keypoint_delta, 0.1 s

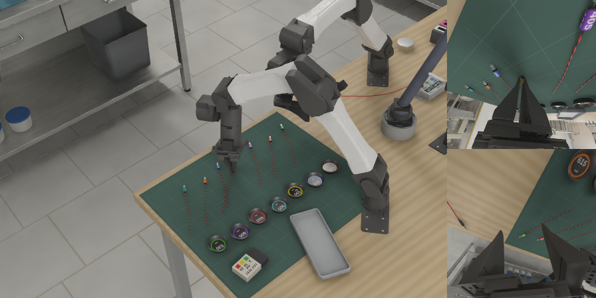R 170 1092 1274, -1 100 3, -22 2 -98, 75. L -57 1173 1134, -8 91 -41, 98 0 -19, 7. Camera 1187, -5 69 72, 100 7 0

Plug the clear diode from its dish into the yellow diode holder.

R502501495489502494496499503 L503495508496501504505502502
